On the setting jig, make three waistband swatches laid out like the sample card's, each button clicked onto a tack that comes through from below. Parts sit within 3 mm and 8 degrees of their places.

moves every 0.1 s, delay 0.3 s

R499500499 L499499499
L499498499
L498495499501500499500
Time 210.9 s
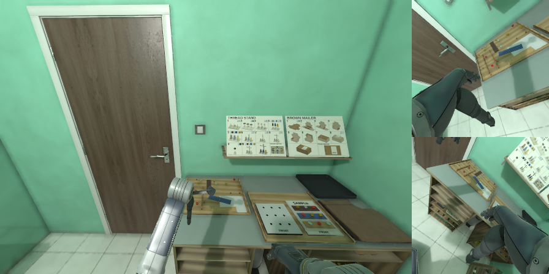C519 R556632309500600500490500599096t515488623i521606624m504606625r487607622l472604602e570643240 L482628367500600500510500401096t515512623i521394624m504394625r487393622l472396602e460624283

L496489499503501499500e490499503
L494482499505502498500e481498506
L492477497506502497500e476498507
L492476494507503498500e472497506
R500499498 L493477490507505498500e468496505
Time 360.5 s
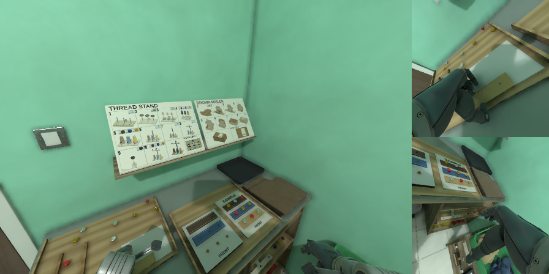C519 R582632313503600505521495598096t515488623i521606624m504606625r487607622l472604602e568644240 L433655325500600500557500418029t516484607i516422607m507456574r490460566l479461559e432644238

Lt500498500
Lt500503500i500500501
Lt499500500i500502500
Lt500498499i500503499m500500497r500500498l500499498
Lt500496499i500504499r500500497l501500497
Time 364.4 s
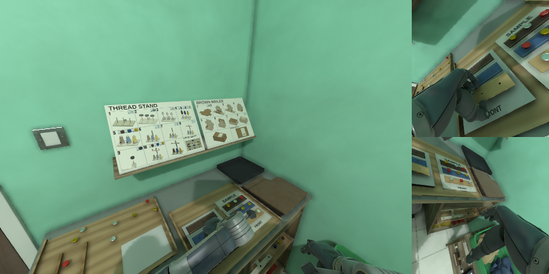C519 R582632312503600505521495598096t515488623i521606624m504606625r487607622l472604602e568643239 L512648347500600500556500417022t517479607i517429608m507455563r490457556l478458551e460618289

L498505497
L499506499
L500507499
L500506499t499495499i501506497
L499504499t500498499i500502499
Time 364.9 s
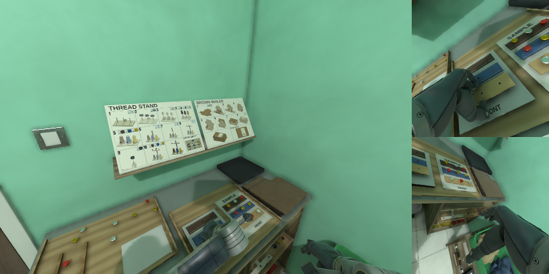C519 R582632312503600505521495598096t515488623i521606624m504606625r487607622l472604602e569643240 L511651346510599507556500417022t517479607i517429608m507455563r490457556l478458551e455623285

L499502499t500501500i500499500
L499501499t500503499i500498500
Lt500504500i500496500
Lt499504501i499494500m500501504r500501502l500501502
Lm500502507r500502506l500501503
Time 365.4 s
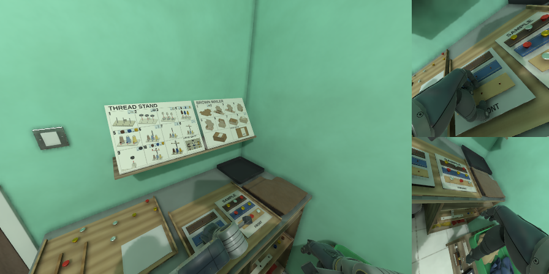C519 R582632312503600505521495598096t515488623i521606624m504606625r487607622l472604602e568643240 L511654347510599507556500417022t516479607i517429608m507455563r490457556l478458551e455624284

L499498499t500501500m500502507r500501504
L497489499m500500506r500503504l501501505e497495505
L493479501500501500500t501494499i501505500m500499505r500501506l501501506
L478479507t500495500i501509500
L461484513499501501500t501495500i501505500
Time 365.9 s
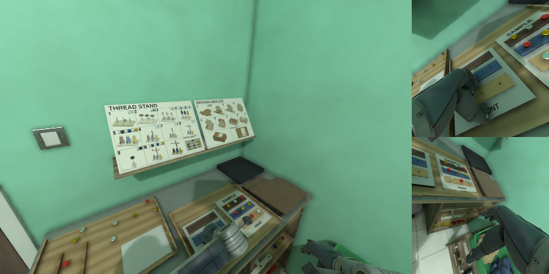C519 R582632312503600505521495598096t515488623i521606624m504606625r487607622l472604602e568643240 L511654347510599507556500417029t516484607i516422608m507457569r490458560l478459554e455624284

L452491515499502501500t500498500i500504500
L449496516499502501500
L448499517499502502500t500499500e470502495
L449499517t500497500e471501495
L448499516500501502500t500499499i500503499r500500499l500500499
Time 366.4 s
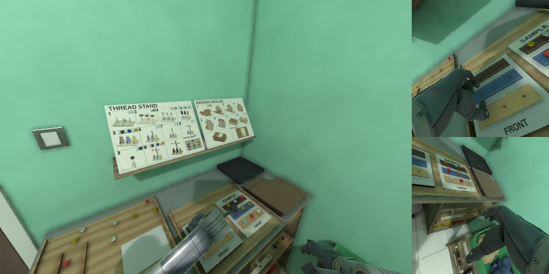C519 R582632312503600505521495598096t515488623i521606624m504606625r487607622l472604602e568644239 L496645352509599506554500416020t517478607i517429608m507456574r490460566l479460560e446624285

L448499516499501502500t500498500i500501500r500501500
L449499517499502501500t500499499i500502499r500500499
L449499517500502501500t501499500i500499500r500500501
L448499517500501502500e479495496
L449499516500501502500l500500501e479492498
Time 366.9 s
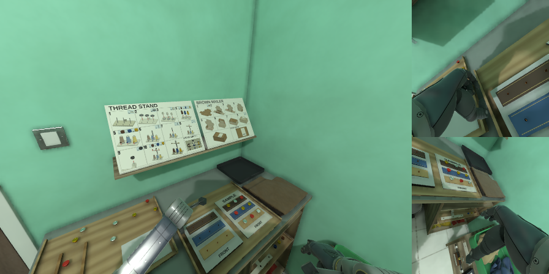C519 R582632312503600505521495598096t515488623i521606624m504606625r487607622l472604602e568643239 L468645361506600503552500415016t516476606i517432608m507456574r490460566l479460559e431625282

L449500516500501501500
L449500517499502501500
L449499517499502502500
L449499516
L451502515500501501500
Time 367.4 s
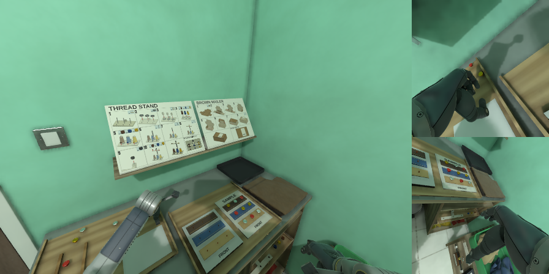C519 R582632312503600505521494598096t515488623i521606624m504606625r487607622l472604602e568644239 L439645371504600502549500413016t517474606i517432608m507456574r490460567l478461560e420622280

L455506514500502502500
L469512510
L483515505500501501500
L494510501
hold
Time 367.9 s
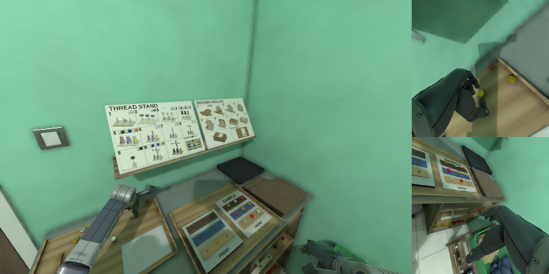C519 R582632312503600505521494598096t515488623i521606624m504606625r487607622l472604602e568644239 L411647381501600500546500411016t517475606i517432608m507456574r490460567l478460560e413616282

L501500499
hold
L501501499
L501506498
L501512498e499502498
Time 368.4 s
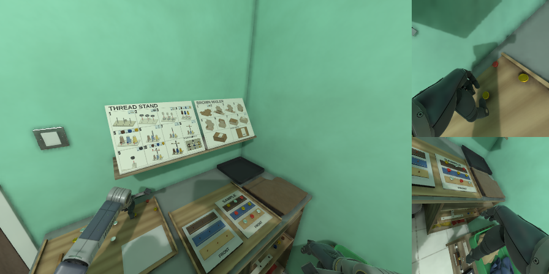C519 R582632312503600505521494598096t515488623i521606624m504606625r487607622l472604602e568644239 L407651382500600500545500411016t517475606i517432608m507456574r490460567l478460560e413616282

L500513498
L500511499t500496500i500504500
L500508499t500495500i500505500
L500504499i501505500
Li501505500
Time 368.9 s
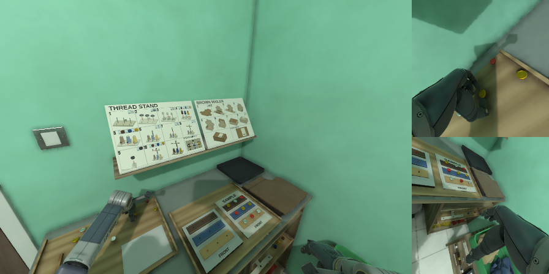C519 R582632312503600505521495598096t515488623i521606624m504606625r487607622l472604602e569644239 L407655382500600500545500411016t517475606i517432608m507456574r490460567l478460560e413617281

Lt500499500i501505500
Lt500498500
Lt500501500i500501500r500500499
Lt500499499i500502499m500500499r500500498l501500498
Lt501496498i501505498m500500497r500500497
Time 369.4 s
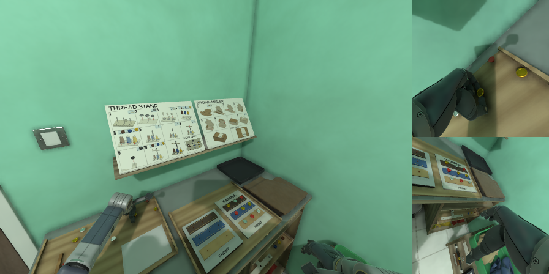C519 R582632312503600505521494598096t515488623i521606624m504606625r487607622l472604602e568644239 L407658382500600500545500411008t517470606i518437607m507456574r490460567l478460560e413617281

L501499498t501494497i501506497r500500497l501500497
L501490498500501500500t501494498i501507498m500500497r500500497
L504479499500503500500i500506498m500500497r500500497l500500498
L515473496500506500500t500497499i500503499m500500497r500500497l500500498
L529473493500509500500t500498499m500500497r500500497l500500498
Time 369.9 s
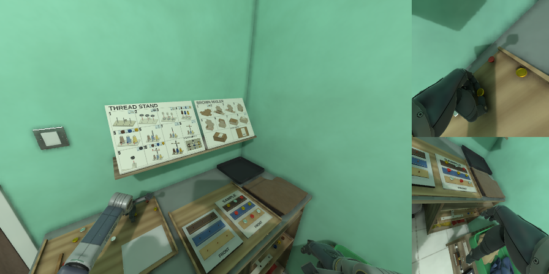C519 R582632312503600505521495598096t515488623i521606624m504606625r487607622l472604602e568644239 L407658382500600500545500411006t518468606i519439607m507456572r490460564l479460558e413617280

L541479490500511500500m500500497r500499498l500499498
L548487488500511500500m500500497r500499498l500499498
L550494487500511500500t500497499i501505498l500499498e507506499
L550496488500511500500t500498499i501504498m500499498r500499498l500499498e507504500
L550498488499511500500t500499499i501504499e510504502
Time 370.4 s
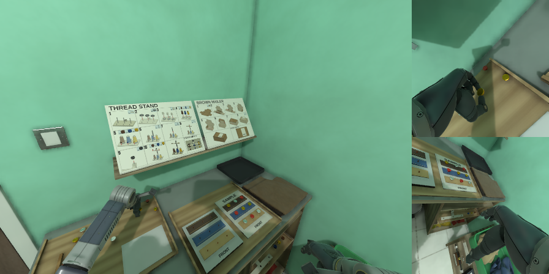C519 R582632312503600505521494598096t515488623i521606624m504606625r487607622l472604602e569644239 L419646379500600500533500406005t518468606i518439608m507456567r490460560l479460554e413617280

L550500487499511500500m499500500e512505503
L550500488500510499500t499499499m500501501r499499501l500500501e512504503
L550499488500510499500
L549499487500511500500
L549500487500511500500
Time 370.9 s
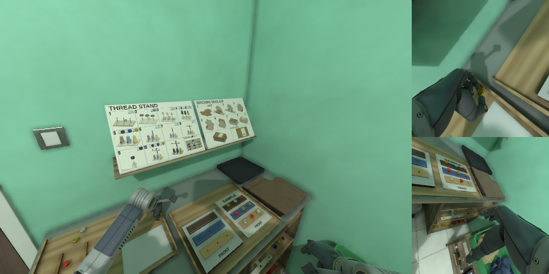C519 R582632312503600505521495598096t515488623i521606624m504606625r487607622l472604602e569643239 L447644373499600500512500401006t518468606i518439608m506455564r490458557l478458552e418621280

L547501488500511500500
L543502489500511499500
L531508492500509499500
L517513495500507500500e503501500
L507509497500504500500
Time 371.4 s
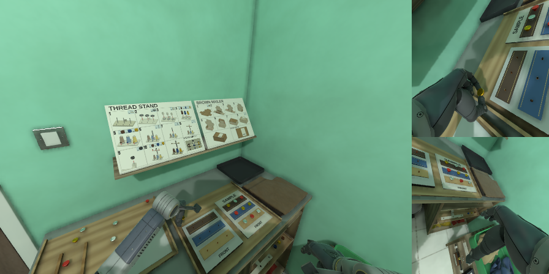C519 R582632312503600505521495598096t515488623i521606624m504606625r487607622l472604602e568644239 L475644366499600500492500400005t517468606i518439608m507456565r490458558l478459553e426622283

hold
hold
hold
L499504499
L499508500
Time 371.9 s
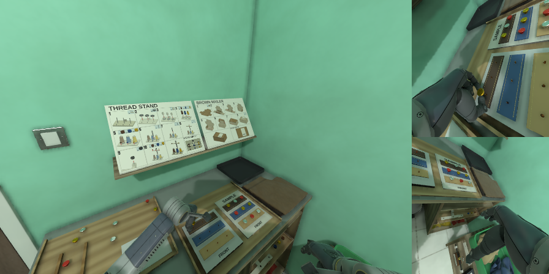C519 R582632312503600505521495598096t515488623i521606624m504606625r487607622l472604602e568644239 L484648364499600500481500402005t517468606i518439608m507456565r490458558l478459553e429622283

L499509500
L499508499t500499500i500503498m500500501
L499505499t500499500i500501500m500500501
L500502499t500501500i500499500m500500499
L500501499t500502499i500498500m500500499
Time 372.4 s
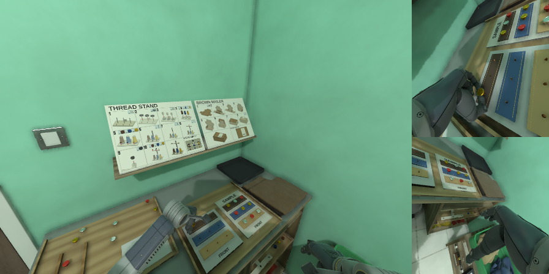C519 R582632312503600505521495598096t515488623i521606624m504606625r487607622l472604602e568644239 L484652364500600500481500402005t517468606i518439608m507456565r490458558l478459553e429623282

Lt500504501i500497500
Lt500505501i500496500
Lt499504500i499494500m500500504r500500502l501502502
Lt500503499i499496499m500500506r500499503l500501504
Lm500500506r500502506l500500503
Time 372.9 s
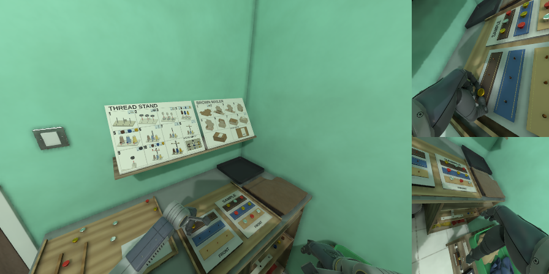C519 R582632312503600505521495598096t515488623i521606624m504606625r487607622l472604602e568644239 L484653364500600500481500402010t517471607i518436608m507456565r490458558l478459553e429624282

L498492499m500500505r500502504l500500503
L496482499r500502503
L483480500r500500502
L465484502m500500501l501500501
L453490503
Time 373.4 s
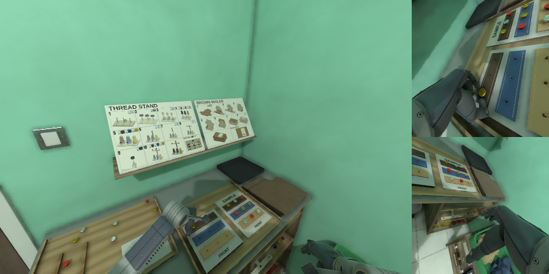C519 R582632312503600505521495598096t515488623i521606624m504606625r487607622l472604602e568644239 L483651364500600500481500402016t517475606i517431607m507456573r490460564l478460557e429624282

L448495502l501501501e477500488
L447498502l500501501e477500487
L447499503e480500488
L447500503
L448499503
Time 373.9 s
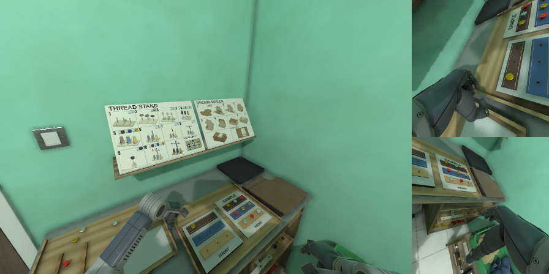C519 R582632312503600505521495598096t515488623i521606624m504606625r487607622l472604602e568644239 L462645366500600500481500402016t517475606i517431607m507456574r490459566l479460559e420623279

L448499503
L447499503
L447500503
L448499503e484490497
L448499503500499500500e484488498
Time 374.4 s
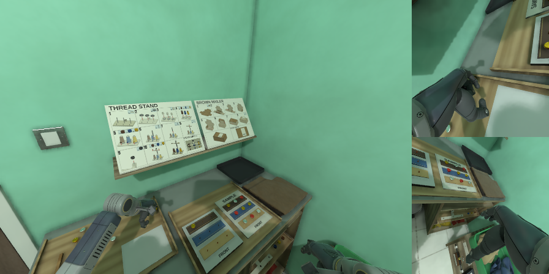C519 R582632312503600505521494598096t515488623i521606624m504606625r487607622l472604602e569643239 L432645368500600500481500402016t517475606i517431607m507456574r490459566l478461559e411622273

L448500502e486487500
L450502502
L453505503
L465510502
L480515500
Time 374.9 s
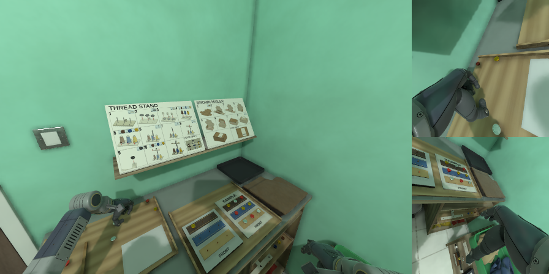C519 R582632312503600505521494598096t515488623i521606624m504606625r487607622l472604602e569644239 L403645370500600500482500402016t517475606i517431607m507456574r490459566l478461559e403617271

L491512499
L498504499
L501500499
hold
hold
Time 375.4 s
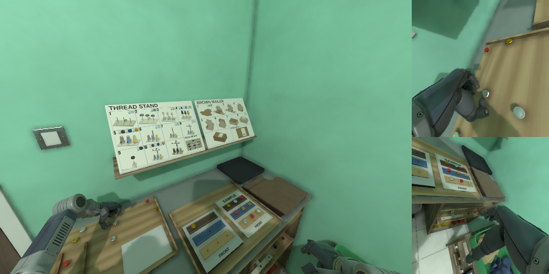C519 R582632312503600505521494598096t515488623i521606624m504606625r487607622l472604602e569643239 L389651371500600500482500402016t517475606i517431607m507456574r490459566l478461559e400613272

hold
hold
L502499500
hold
L501499499
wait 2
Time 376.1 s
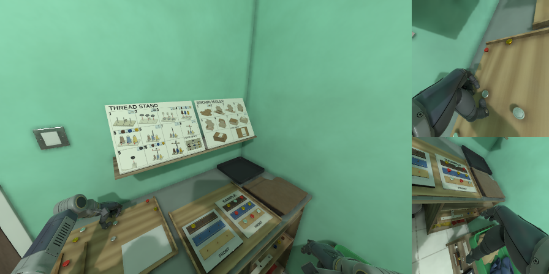C519 R582632312503600505521494598096t515488623i521606624m504606625r487607622l472604602e569643239 L389651371500600500482500402016t517475606i517431607m507456574r490459566l478461559e400614272

L501506500
L502512500
L502514500
L501512499t500496500i500504500
L500507499t500495500i500505500
L500503499
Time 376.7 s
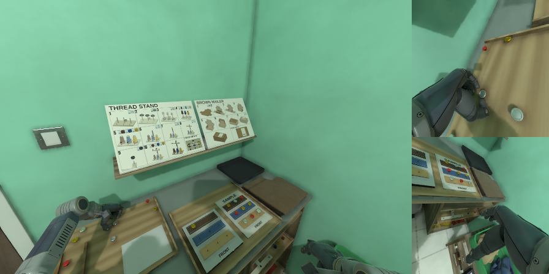C519 R582632312503600505521494598096t515488623i521606624m504606625r487607622l472604602e569643239 L390655371500600500482500402016t517475606i517431607m507456574r490459566l478461559e401614272

Li500505500
Lt500499500
Lt500498500i500505500
Lt500497500i500502500
Lt500499499i500502499
Lt501497498i501504498m500500498r500500497l501500498
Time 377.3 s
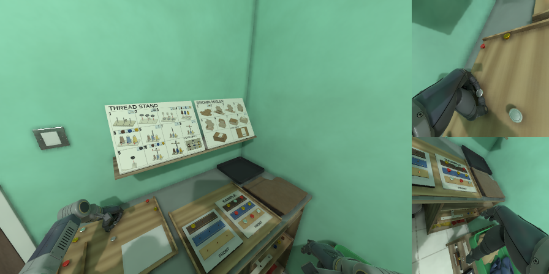C519 R582632312503600505521494598096t515488623i521606624m504606625r487607622l472604602e569643239 L390658372500600500482500402008t517470606i518437607m507456574r490459566l478461559e402616272

L500499498t501495497i501506497m500500497
L501490499m500500497r500500497l501499497
L504479499t500496499i501506498m500500497r500500497
L517472499t500498500i501504499m500500497l501499498
L533472499t500499500i500503500m500500497r500500497l500500498e500500500
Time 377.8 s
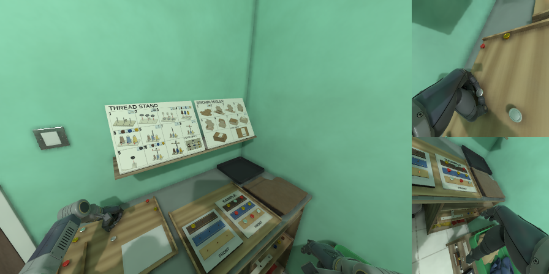C519 R582632312503600505521495598096t515488623i521606624m504606625r487607622l472604602e569643239 L390658371500600500482500402006t518468605i518438607m507456572r490460564l479461558e402616272

L545479500m500500497l500500498
L550488500t500498499m500500497r500499498l500500498
L553494500t500497498i501505497r500499498l500499498
L554497499t500496498i501506497m500499498r500499498l500499498
L554498499m500499498r500499498
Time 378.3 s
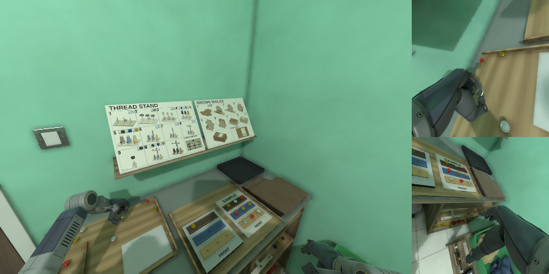C519 R582632312503600505521494598096t515488623i521606624m504606625r487607622l472604602e569643240 L403645371500600500482500402006t518468606i518438608m507456567r490460560l479460554e402616272

L553499499500501500500m500499498r500499498l500499499e513503508
L553500499t500497499i501504498e513501509
L553499500t500499499i501503499
L553499500m500500501r500500501l501501501
L553499499m500501502
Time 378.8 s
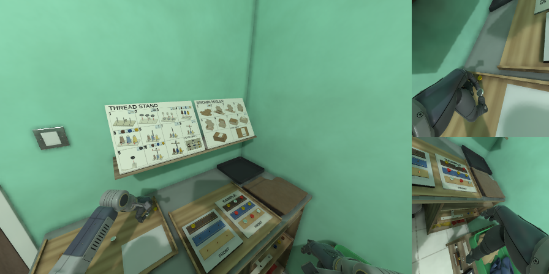C519 R582632312503600505521495598096t515488623i521606624m504606625r487607622l472604602e569643239 L432644371500600500481500402006t518468606i518439608m507455564r490458557l478459552e410620275

L553499499
L553499499
L552500499e521493516
L552500499e522491516
L550500499
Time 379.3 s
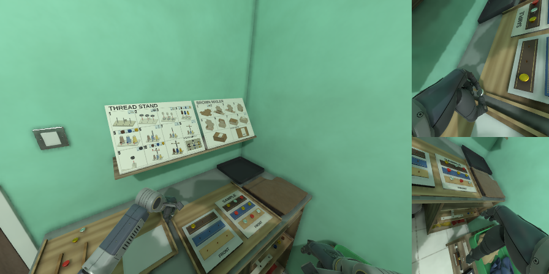C519 R582632312503600505521495598096t515488623i521606624m504606625r487607622l472604602e568644239 L459644371500600500481500402006t518468606i518438608m507456565r490458558l479459552e421620282

L546502499
L533509499
L519512499501501499500
L507509499
L501502499500500500500
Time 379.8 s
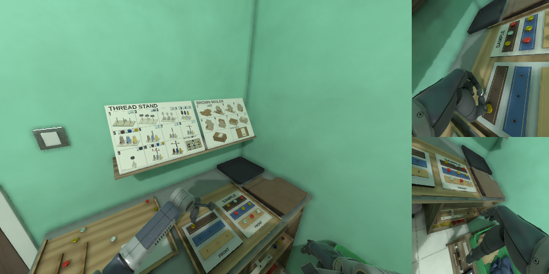C519 R582632312503600505521495598096t515488623i521606624m504606625r487607622l472604602e568644239 L491645371499600499481499402006t518468606i518438608m507456565r490458558l479459552e434616291

hold
L499499499
hold
hold
L498499499
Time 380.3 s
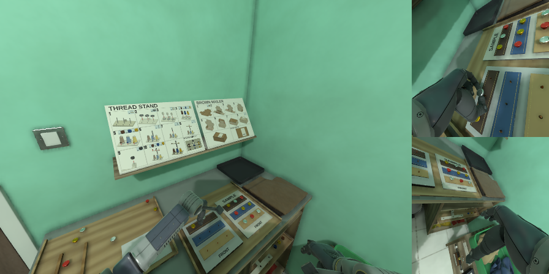C519 R582632312503600505521495598096t515488623i521606624m504606625r487607622l472604602e568644239 L496648371500600500480500402006t518468606i518438608m507456565r490458558l479459552e437616291

hold
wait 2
L498504499
L497509499
L498510499
L499508499t500499500m500500501r500500501l500500501
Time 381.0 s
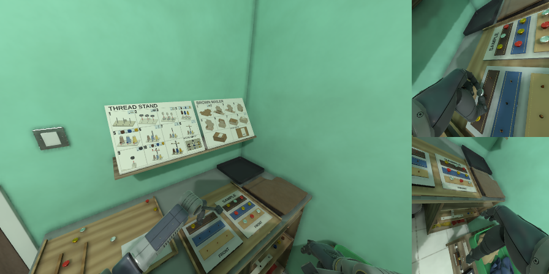C519 R582632312503600505521495598096t515488623i521606624m504606625r487607622l472604602e568644239 L496648371500600500480500402006t518468606i518438608m507456565r490458558l479459552e437616291

L500505499t500499500i500501500m500500501r500500501l500500501
L500502499t500501500i500499500m500500499r500500499l500500499
Lt500502500i500498500m500500499r500500499l500500499
Lt500504501i500497500
Lt500505500i500496500
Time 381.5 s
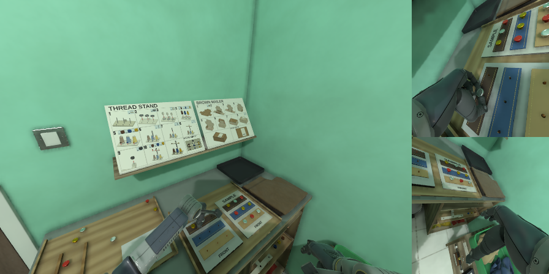C519 R582632312503600505521495598096t515488623i521606624m504606625r487607622l472604602e568644239 L495653371500600500480500402006t518468606i518438608m507456566r490458559l478459553e437618289

Li499495500m500500504r500500503l500500502
Lt499502499i499497499m500500506r500500504l500501503
L499498499t499501500m500500506r500501503
L497489498500499500500m499500505r500500502
L492480496500497500500r500500502l501502503
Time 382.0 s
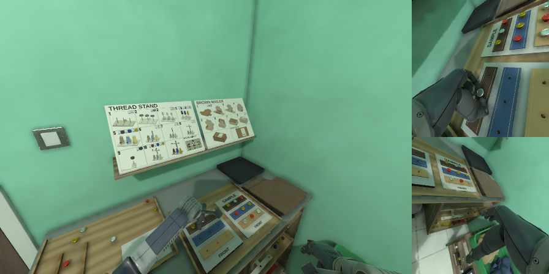C519 R582632312503600505521495598096t515488623i521606624m504606625r487607622l472604602e568644239 L495653371500600500480500402014t518474606i518433608m507456566r490458558l478459553e437618289

L478480492501494500500m500500502r500500503e485500497
L462485487500493500500l501501503
L452492484500492500500m500500501r500500502
L449497483500491500500
L449500482499491500500r500501501l500499501
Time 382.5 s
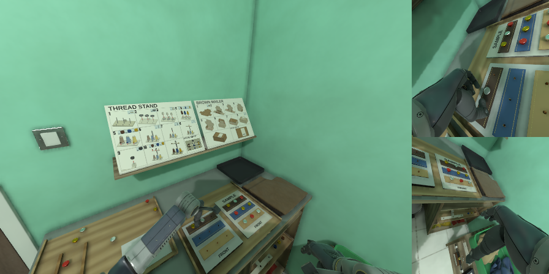C519 R582632312503600505521495598096t515488623i521606624m504606625r487607622l472604602e568644239 L490647370500600500485500401016t517475606i517432607m506456573r490459563l479462557e434618289

L449500482499492500500e479513475
L449500483500492500500r500501501e480511475
L449500483500492500500
L449499483499492500500
L449499483499491501500
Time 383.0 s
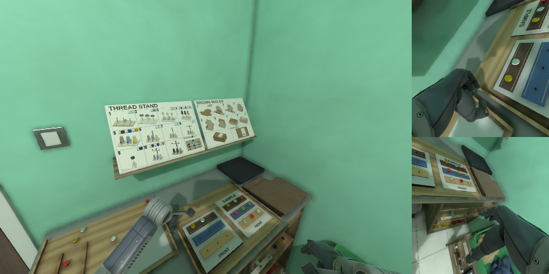C519 R582632312503600505521495598096t515488623i521606624m504606625r487607622l472604602e568644239 L466645362500600500500500400016t517475606i517432607m506456574r490459565l479461559e421626276

L449500483500491501500
L449500482500492500500e491506477
L449499482500492500500e491504479
L450499483500491500500e493503482
L450500483500491500500e494503484
